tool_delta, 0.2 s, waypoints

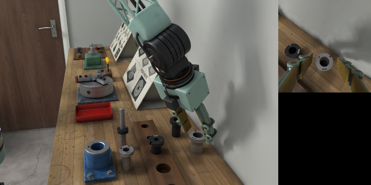R 184 450 730, 35 88 31, 67 0 -75, 80. Camera 530, 0 40 92, 100 1 0

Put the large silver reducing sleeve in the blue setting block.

R500500500500500499460
